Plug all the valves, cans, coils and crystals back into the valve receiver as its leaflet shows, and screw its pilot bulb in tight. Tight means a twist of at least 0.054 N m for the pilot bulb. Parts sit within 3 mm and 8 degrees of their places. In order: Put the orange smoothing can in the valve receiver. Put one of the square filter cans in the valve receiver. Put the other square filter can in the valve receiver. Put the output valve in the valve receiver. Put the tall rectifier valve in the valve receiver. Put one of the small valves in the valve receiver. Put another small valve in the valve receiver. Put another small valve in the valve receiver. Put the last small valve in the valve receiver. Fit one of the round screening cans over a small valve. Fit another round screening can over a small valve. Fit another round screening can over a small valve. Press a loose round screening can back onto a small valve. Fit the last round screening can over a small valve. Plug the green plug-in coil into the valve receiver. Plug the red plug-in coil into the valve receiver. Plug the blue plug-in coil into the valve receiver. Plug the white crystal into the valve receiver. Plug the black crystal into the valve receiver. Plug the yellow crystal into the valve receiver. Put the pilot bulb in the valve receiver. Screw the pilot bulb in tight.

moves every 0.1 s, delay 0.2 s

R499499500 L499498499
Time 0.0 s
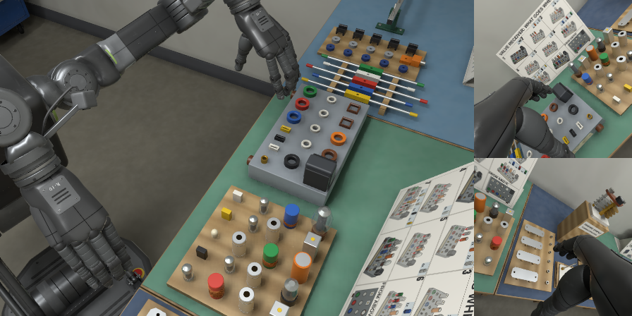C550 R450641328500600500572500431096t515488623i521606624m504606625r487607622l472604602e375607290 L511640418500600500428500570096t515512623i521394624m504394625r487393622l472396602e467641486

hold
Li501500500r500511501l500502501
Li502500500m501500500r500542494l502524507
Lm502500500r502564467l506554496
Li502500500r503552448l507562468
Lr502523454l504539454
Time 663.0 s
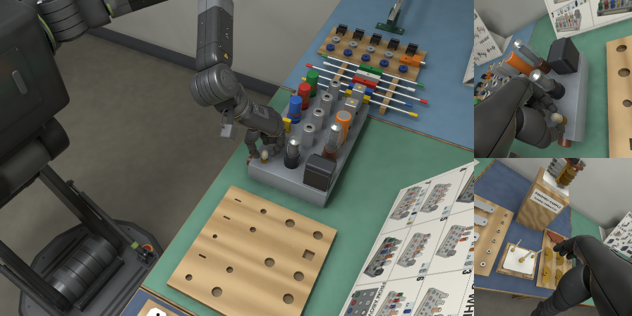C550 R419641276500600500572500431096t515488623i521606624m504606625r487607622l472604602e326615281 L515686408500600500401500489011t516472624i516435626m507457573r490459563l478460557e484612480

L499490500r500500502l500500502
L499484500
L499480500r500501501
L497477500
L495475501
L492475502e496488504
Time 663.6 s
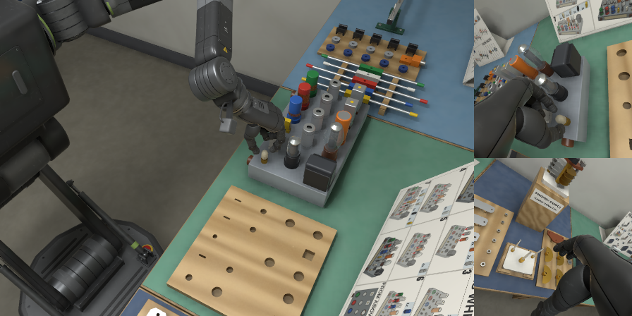C550 R419641276500600500572500431096t515488623i521606624m504606625r487607622l472604602e326615281 L515679407500600500401500489011t516472624i516435626m507457574r490460566l478461559e484610482

L491475503
L490475503
L489477504
L489478505
L490480506
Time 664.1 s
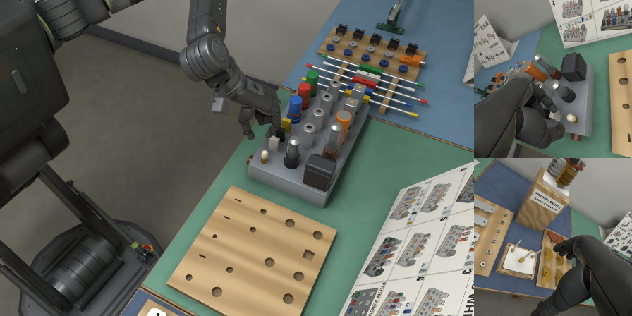C550 R419641276500600500572500431096t515488623i521606624m504606625r487607622l472604602e326615281 L511668408501600500401501489011t516472624i516435626m507457574r490460566l478461559e482605484

L492483505
L493487504
L496492502
L498496501
hold
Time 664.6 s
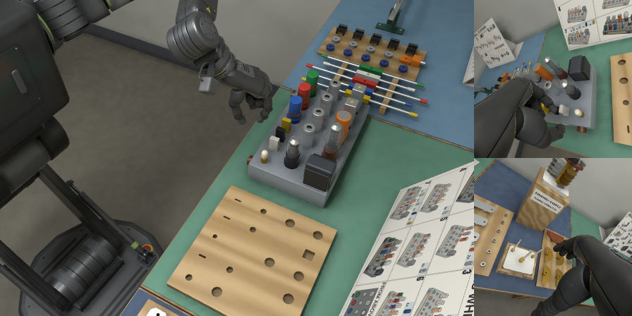C550 R419641276500600500572500431096t515488623i521606624m504606625r487607622l472604602e326615281 L506660410501600500401501489011t516472624i516435626m507457574r490460566l478461559e480603487

hold
L498496501500501500500t499504500i499495500
L495493502500502500500t499510500i499490500
L491489504500503500500t500515500i500485500
L488488506500503500500t500518500i500483500
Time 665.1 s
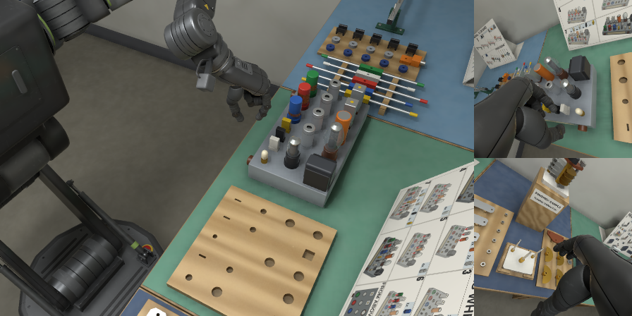C550 R419641276500600500572500431096t515488623i521606624m504606625r487607622l472604602e326615281 L505658410500600500400500491017t515475624i515431626m507457574r490460566l478461559e480603487

L486485508500504500500t500518500i500482500e492495511
L485482508500505500500t500518500i500482500e491494512
L485480507500506500500t500516500i500485500
L486480506500506500500t500515499i500486498
L488483506500505501500
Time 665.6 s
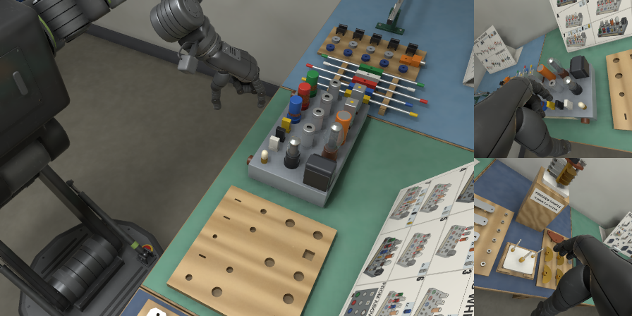C550 R419641276500600500572500431096t515488623i521606624m504606625r487607622l472604602e326616281 L499650413501600500400501498058t515503625i515403626m507457574r490460566l478461559e476601493

L489485505500504501500
L492488504
L494491503500502500500t500501500
L497495502
hold
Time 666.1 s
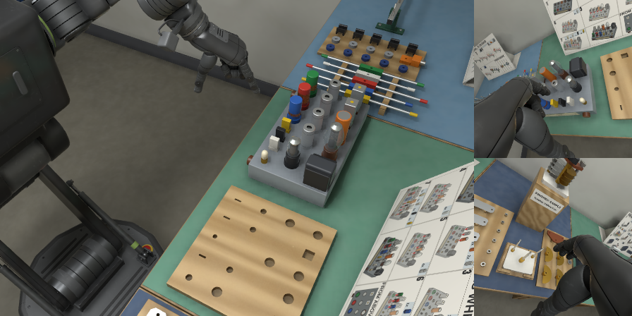C550 R419641276500600500572500431096t515488623i521606624m504606625r487607622l472604602e326615281 L494644416500600500400500504071t515512623i515395624m507457574r490460566l478461559e474601496

hold
hold
hold
hold
hold
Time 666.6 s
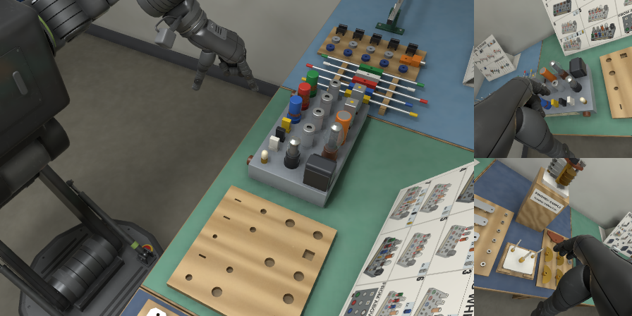C550 R419641276500600500572500431096t515488623i521606624m504606625r487607622l472604602e326615281 L494643416500600500400500505071t515512623i515395624m507457574r490460566l478461559e474601496

hold
hold
hold
hold
hold
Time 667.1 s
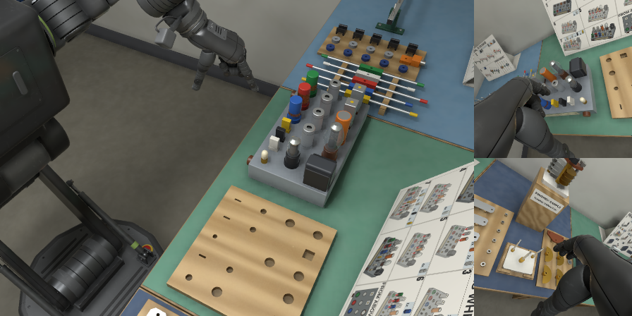C550 R419641276500600500572500431096t515488623i521606624m504606625r487607622l472604602e326615281 L494643416500600500400500505071t515512623i515395624m507457574r490460566l478461559e474601496

done
